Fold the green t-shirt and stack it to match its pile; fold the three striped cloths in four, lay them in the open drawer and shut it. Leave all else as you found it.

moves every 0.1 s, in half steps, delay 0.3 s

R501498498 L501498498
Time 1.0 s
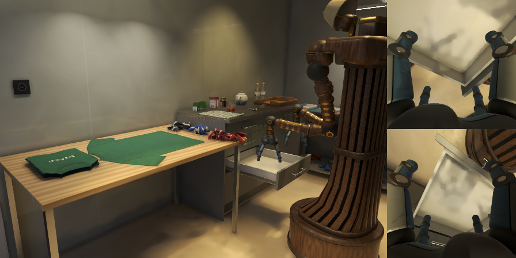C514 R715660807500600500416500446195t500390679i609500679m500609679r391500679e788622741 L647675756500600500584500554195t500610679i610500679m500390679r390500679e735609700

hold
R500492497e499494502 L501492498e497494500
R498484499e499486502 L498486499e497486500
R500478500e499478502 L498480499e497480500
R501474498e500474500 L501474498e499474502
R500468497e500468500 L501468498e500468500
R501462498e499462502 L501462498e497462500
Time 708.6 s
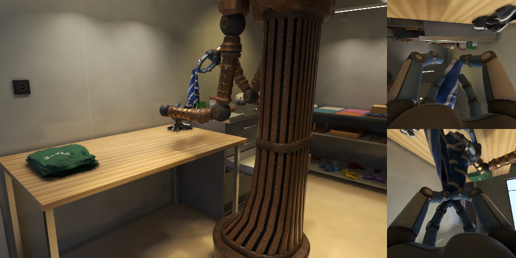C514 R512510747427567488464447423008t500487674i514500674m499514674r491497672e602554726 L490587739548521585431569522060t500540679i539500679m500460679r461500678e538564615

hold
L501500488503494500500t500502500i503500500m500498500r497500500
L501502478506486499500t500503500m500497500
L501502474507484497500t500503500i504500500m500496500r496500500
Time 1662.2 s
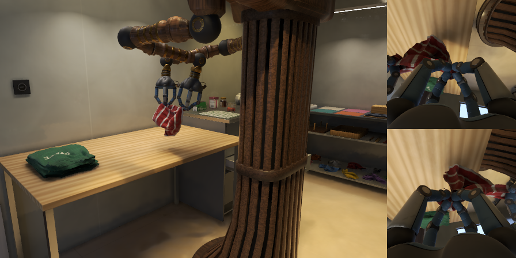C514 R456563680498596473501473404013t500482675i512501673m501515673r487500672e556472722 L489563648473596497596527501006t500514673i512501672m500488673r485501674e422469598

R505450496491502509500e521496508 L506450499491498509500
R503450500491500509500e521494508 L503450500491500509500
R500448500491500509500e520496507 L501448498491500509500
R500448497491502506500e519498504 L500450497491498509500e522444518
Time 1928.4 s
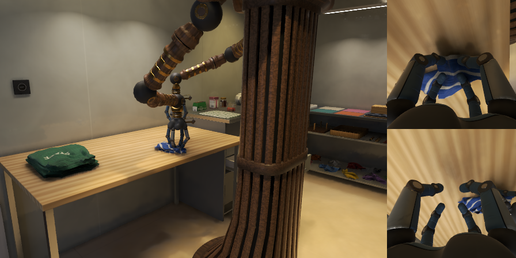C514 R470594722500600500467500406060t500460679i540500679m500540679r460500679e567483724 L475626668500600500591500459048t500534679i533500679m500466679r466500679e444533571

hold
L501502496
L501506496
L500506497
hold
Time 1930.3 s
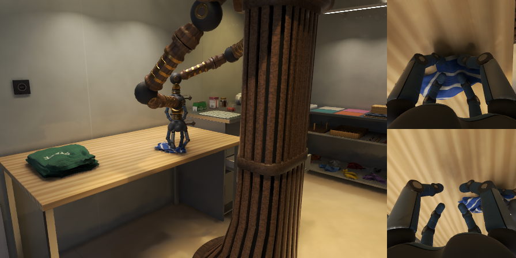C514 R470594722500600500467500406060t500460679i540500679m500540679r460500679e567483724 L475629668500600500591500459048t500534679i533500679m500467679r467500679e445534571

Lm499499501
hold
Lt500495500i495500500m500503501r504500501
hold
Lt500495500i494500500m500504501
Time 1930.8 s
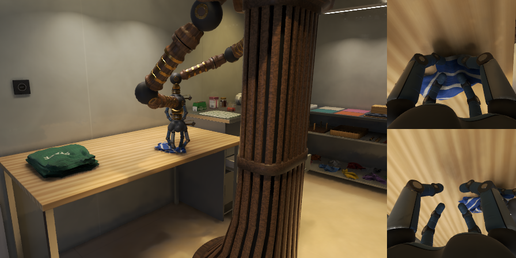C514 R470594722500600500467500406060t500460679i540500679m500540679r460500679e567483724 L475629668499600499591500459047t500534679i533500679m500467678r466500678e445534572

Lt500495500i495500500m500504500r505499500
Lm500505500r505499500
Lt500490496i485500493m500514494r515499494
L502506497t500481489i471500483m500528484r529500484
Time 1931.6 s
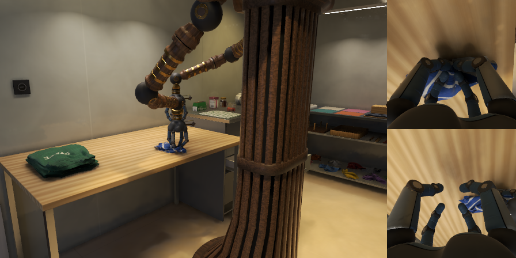C514 R470594722500600500467500406060t500460679i540500679m500540679r460500679e567483724 L475630668500600499591500459013t500517674i514501673m501484673r483501674e445534572

Lt500481487i471500479m499530479r530500478
Lt500479486i470500477m499531477r531500476
Li470499477m499531477
Lr531499477
hold
hold
Li469500476r531500476
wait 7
R503498500 L500494497
R505498503 L500484497
R505498503 L500480497
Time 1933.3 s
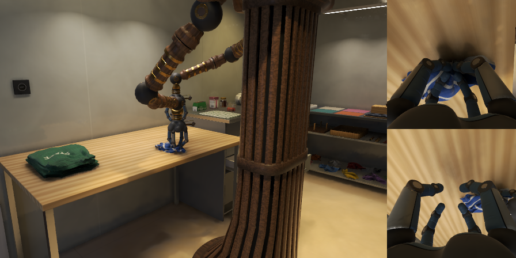C514 R470594722500600500467500406060t500460679i540500679m500540679r460500679e567483724 L475630668500600500591500459011t500515673i513500673m501484673r485500673e445534571

R506498502 L500478497t500480486
R506498502 L500478497e491488506
R506498502 L500478497
R507498500499498502500 L500476497500504500500
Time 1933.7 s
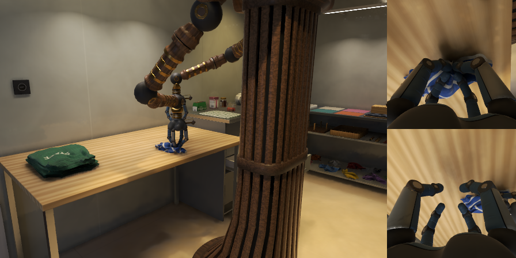C514 R471594723500600500467500406060t500460679i540500679m500540679r460500679e567483724 L475627668500600500591500459011t500515673i513500673m501485673r486500673e445534571

R508500499498496503500t500499500i501500500m500501500r499500500 L500472497500508500500
R510500497497494505500 L500472497500508500500
R510500497498494506500i502500500m500502500r498500500 L501472496500508500500
R508500499498494506500 L501472496500508500500
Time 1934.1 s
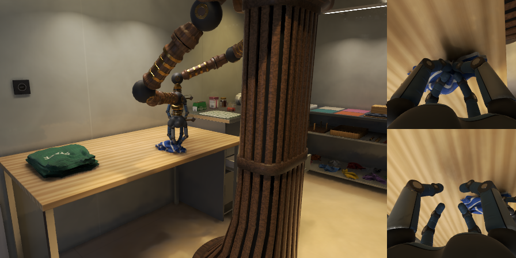C514 R472594724499600500468500405060t500460679i540500679m500540679r460500679e569483724 L475622668500600500591500458011t500515673i513500673m501485673r486501673e443532571

R510502497497494505500t500499500 L499472494500508500500
R510502497497494505500i501500500m500501500r499500500 L499472494498508499500e485482507
R508502499497494505500t500498500i501500500m500501500r499500500 L498474496498510499500
R508500496497496505500m500501500 L500474497500510500500
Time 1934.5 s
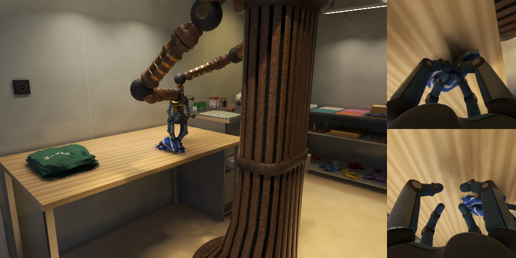C514 R474595724495600498472496404063t500459679i541500679m500541679r459500679e574484725 L475616668500600500588500452011t500515673i513500673m501485673r486501673e440530571

R508500496498496503500i501500500m500502500r499500500 L501472496500508500500
R510500497499494504500i501500500r499500500 L498470496500508500500
R510502497498494506500t500499500i502500500r498500500 L498472496500508500500
R508502499497494505500 L501474496500508500500
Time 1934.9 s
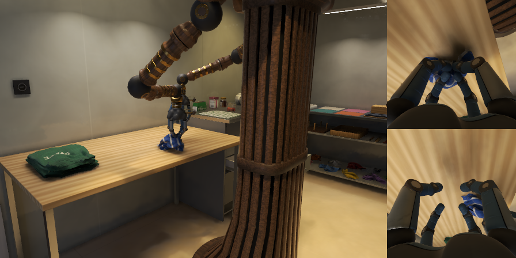C514 R476596724492599494477492403066t500457679i542500679m500542679r458500679e578486726 L475610668500600500584500446011t500515673i513500673m501485673r486501673e437527571

R508500499497494505500t500499500m500501500 L501474496500508500500
R508500499497494505500 L498472496500508500500e488482506
R510500497498496503500 L498474496500508500500e488482506
R505500496499498502500 L501484496e494490505
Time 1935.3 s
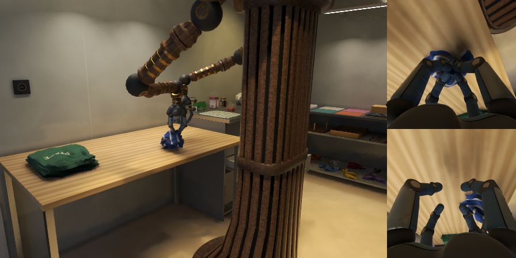C514 R478596724488599492482490402068t500456679i544500679m500544679r456500679e582487726 L475604667500600500580500440011t500515673i513500673m501485673r486501673e435525571

L501494496
R500498497 L500498497
hold
hold
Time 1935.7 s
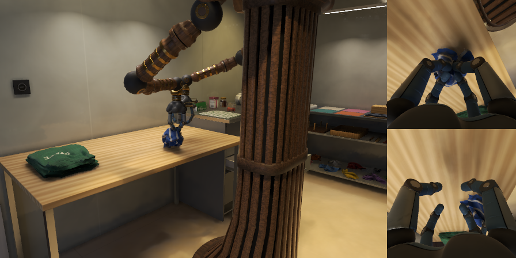C514 R479597724486599490485488402069t500456679i544500679m500545679r456500679e586488726 L474600667500600500578500437011t500515673i512500673m500485673r486501673e433522571

hold
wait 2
R513492495498498503500e513496502 L493478500500510500500
R525486493495496507500t500499500i501500500m500501500r499500500 L485456504500520503500
R530484496495494507500 L483448507500522503500
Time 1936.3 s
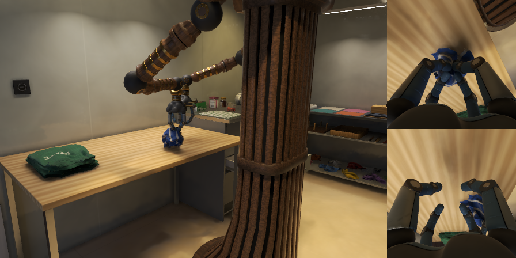C514 R479597724486599490485488402069t500456679i544500679m500545679r456500679e586488726 L474600667500600500578500437011t500515673i512500673m500485673r486501673e433522571

R531484495495494507500 L485452504500522503500
R528484495495494507500 L482452504500522503500
R526484494493494507500t500499500i501500500m500501500r499500500 L481452506500522503500e479462512
R527484492493494507500 L482452504500522503500e479460512
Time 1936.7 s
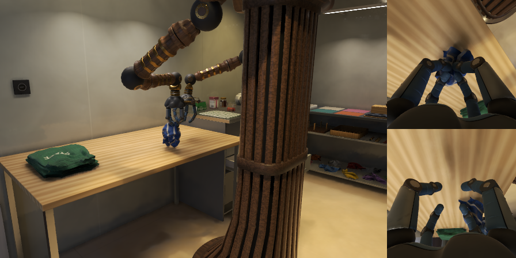C514 R484594723483598486489484402071t500455679i545500679m500545679r455500679e592487727 L471591668498600500568501427011t500515673i512500673m500485673r486501673e430517573

R529484494495494507500 L482452504500522503500e481462509
R529484494495494507500 L482450504500522503500e484464508
R529486494494494505500t500499500i501500500m500501500r499500500 L482452504500522503500e484466508
R529486494494496505500 L483452503500522503500e484466508
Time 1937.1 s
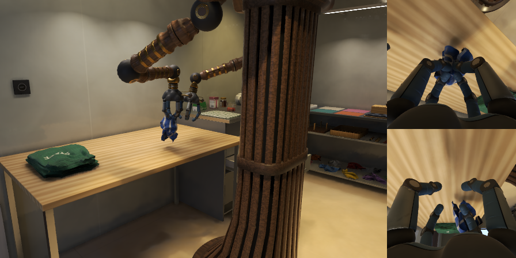C514 R490591722478596481494479402072t500454679i546500679m500546679r454500679e602488727 L467580670496600501554503416011t500515673i512500673m500485673r486501673e425509575

R528484495494496505500 L482452504500522503500e486464510
R528484495494494505500 L482450504500522503500
R527486492495494507500t500499500i501500500m500501500r499500500 L482452504500522503500
R527484492495494507500 L482452504500522503500
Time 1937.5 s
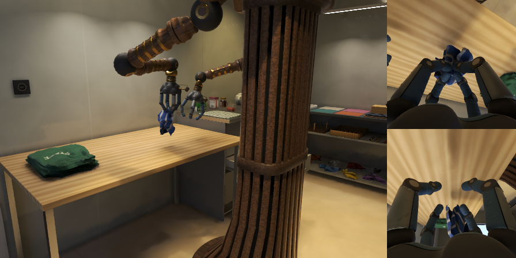C514 R496588721474594476499475403074t500453679i547500679m500547679r453500679e612488726 L463570672494600503539505408011t500515673i512500673m500485673r486501673e421501576

R526484494494494505500 L484454506500520503500
R515490496 L490472500500512500500
L497492498500504500500
R500498497500500500500
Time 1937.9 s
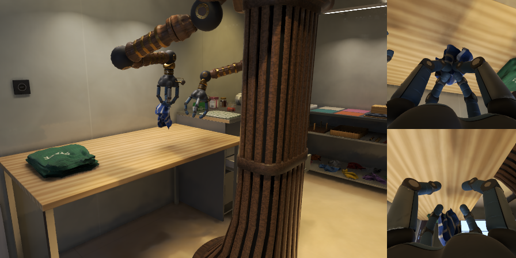C514 R502585721471591471505472404075t500452679i547500679m500548679r453500679e620489724 L459559674493600504522506403011t500515673i512500673m500485673r486501673e418494577

hold
L501498496
hold
hold
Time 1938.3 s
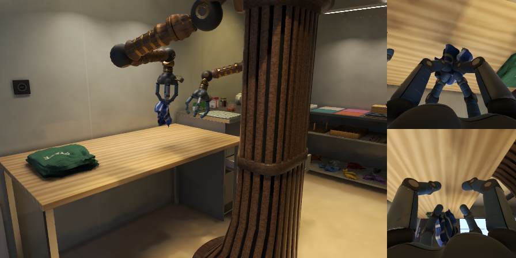C514 R504584720471591470506470405076t500452679i548500679m500548679r452500679e623489723 L458557674493600505519506402010t500515673i512500673m500485673r486501673e417491577

hold
hold
hold
hold
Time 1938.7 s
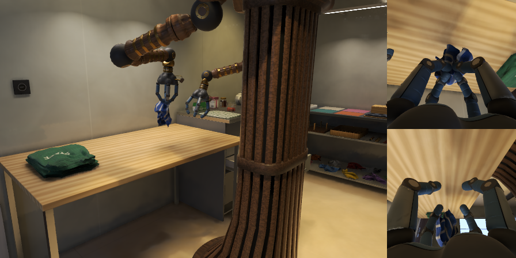C514 R504584720470591470506470405076t500452679i548500679m500548679r452500679e623489723 L458557674493600505519506402010t500515673i512500673m500485673r486501673e417491577

hold
hold
hold
hold
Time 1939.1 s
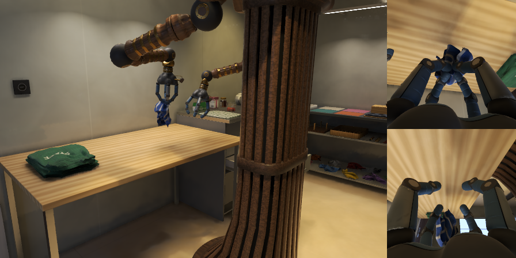C514 R504584720471591470506470405076t500452679i548500679m500548679r452500679e623489723 L458557674493600505519506402010t500515673i512500673m500485673r486501673e417491577

hold
hold
hold
hold
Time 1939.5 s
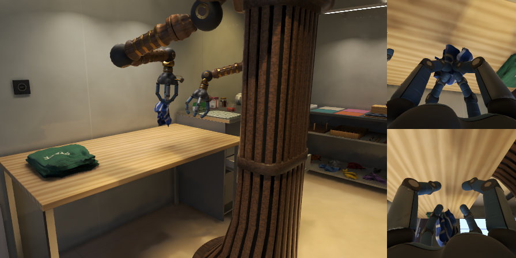C514 R504584720471591470506470405076t500452679i548500679m500548679r452500679e623489723 L458557674493600505519506402010t500515673i512500673m500485673r486501673e417491577

hold
hold
hold
hold
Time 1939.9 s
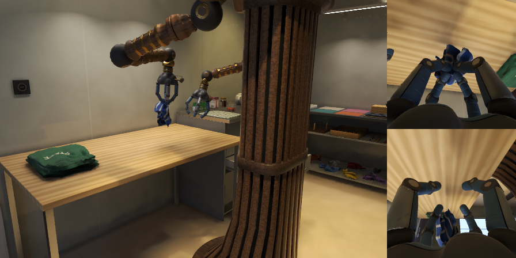C514 R504584720471591470506470405076t500452679i548500679m500548679r452500679e623489723 L458557674493600505519506402010t500515673i512500673m500485673r486501673e417491577

hold
hold
hold
hold
hold
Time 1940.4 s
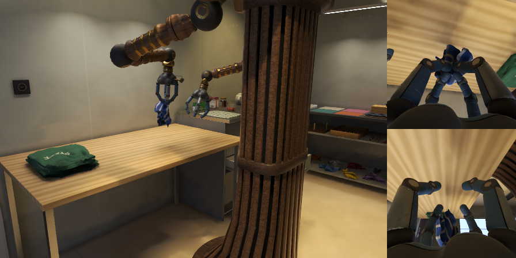C514 R504584720471591470506470405076t500452679i548500679m500548679r452500679e623489723 L458557674493600505519506402010t500515673i512500673m500485673r486501673e417491577

R496498499501500498500 L489506509
R490498500 L476512520e504494512
R489498502504500498500 L471514524
R490500503504500498500 L470514525
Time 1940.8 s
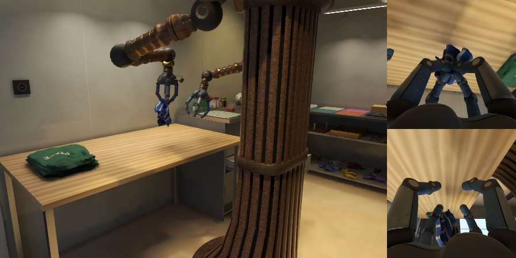C514 R504584721471591470506470405076t500452679i548500679m500548679r452500679e623489723 L458557674493600505519506402010t500515673i512500673m500485673r486501673e417491577

R490498503502500497500e474490509 L473514525
R489498502502500497500 L474512523
R489498502504500498500 L474512523
R490496500504500498500 L472514522
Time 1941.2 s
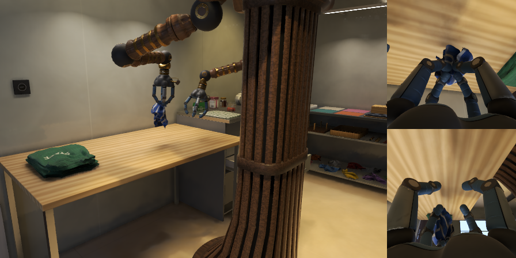C514 R501584722472592471506472404076t500452679i548500679m500548679r452500679e620488724 L452560680493600504519505402010t500515673i512500673m500485673r486501673e418491579

R490496500504500498500 L473514525
R489498502504500498500 L473512525e509494521
R490498503502500497500 L474512523
R489498502502500497500 L476514520
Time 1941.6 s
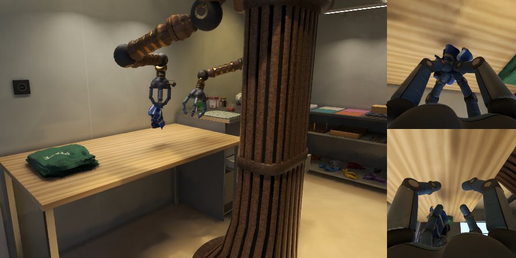C514 R499584723474593474505474404076t500452679i548500679m500548679r452500679e616486725 L445564686493600504519505402010t500515673i512500673m500485673r486501673e420491582

R487500498505500496500 L495514504503500502500
R485502497505500496500 L514514483504500505500
R485502494505500496500 L521516473505500506500
R485502494506500495500 L524516473505500506500
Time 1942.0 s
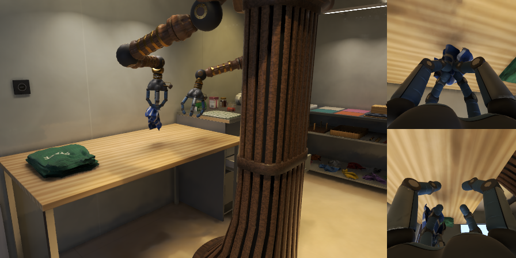C514 R496585724476594475505476403076t500452679i548500679m500548679r452500679e612485726 L440568692493600504519506402010t500515673i512500673m500485673r486501673e422491586

R483502496506500495500 L523516475504500505500
R482504497505500496500 L523518475502500504500e500510490
R484504498505500496500 L525518476502502504500e499508492
R485504497505500496500 L523516477502502504500
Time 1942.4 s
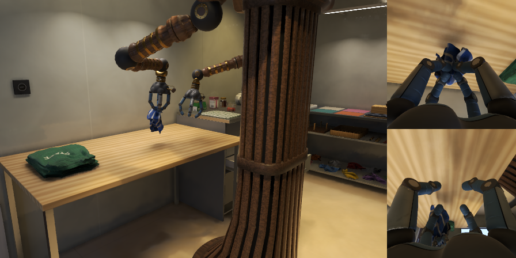C514 R493586724480596479504480402076t500452679i548500679m500548679r452500679e607484727 L445572687489599508519510402010t500515673i512500673m500485673r486501673e421494582

R481506492506500495500 L523518475504500505500
R479508488506500495500 L521518473504500505500
R477510484506500495500e454498499 L521520473504500505500
R478510487506500495500e454498499 L523522475504500505500
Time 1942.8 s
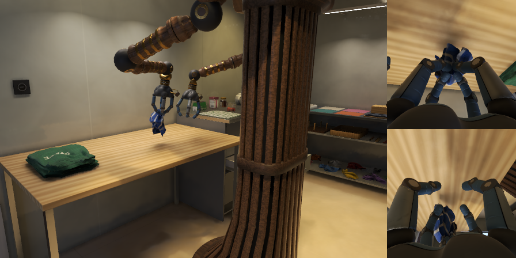C514 R489587724483597483503483402076t500452679i548500679m500548679r452500679e601484728 L450576683485598510517512402010t500515673i512500673m500485673r486501673e421497580

R478510489506500495500e455502498 L525522476504500505500
R478512487505500496500e456504496 L525520476504500505500
R478512487505500496500 L523520475505500506500
R479510488506500495500 L523520475505500506500
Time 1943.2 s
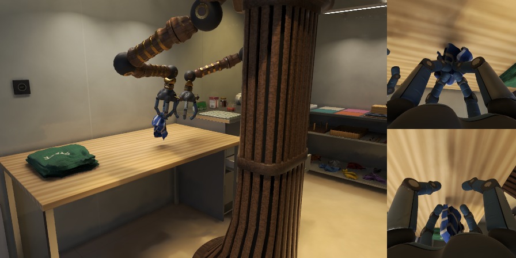C514 R484590722487598487503487401076t500452679i548500679m500548679r452500679e592483728 L454581677481597513517516403010t500515673i512500673m500485673r486501673e421501576

R479510485506500495500 L524520473504500505500
R477512484505500496500 L523520475504500505500e505512496
R472514480505500496500 L522526476503500507500e507514497
R469514478505500496500 L522528476504500505500e508516496
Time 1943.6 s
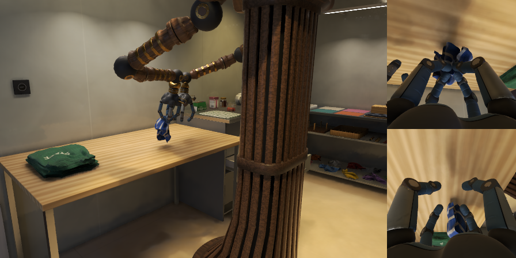C514 R480593719491599491502491400076t500452679i548500679m500548679r452500679e584483727 L459586673477596516516520403010t500515673i512500673m500485673r486501673e422505573

R468516472505500496500 L522528476504500505500
R468516472505500496500 L520528475504500505500
R466516471503500495500 L522528476504500505500
R468514472505500496500 L523528477504500505500
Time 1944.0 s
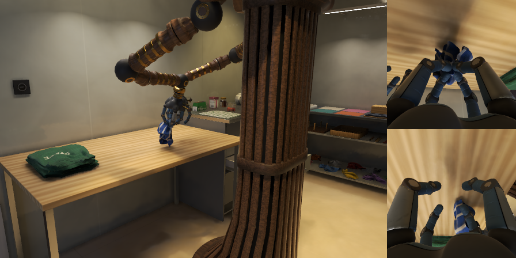C514 R474596716494600494502494400076t500452679i548500679m500548679r452500679e575484725 L464591669473595518516523404010t500515673i512500673m500485673r486501673e423508572

R468514472504500498500e448508480 L523528477504500505500
R469516475504500498500e446506479 L522528476504500505500
R467516474505500496500 L522528476504500505500
R470514474 L519526479504500505500
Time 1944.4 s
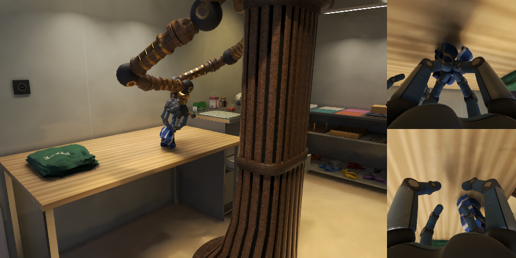C514 R467600710497600497502497400076t500452679i548500679m500548679r452500679e564487722 L468598664469593521515526405010t500515673i512500673m500485673r486501673e426513570

R483506483503500500500 L512516486
hold
R503498500
hold
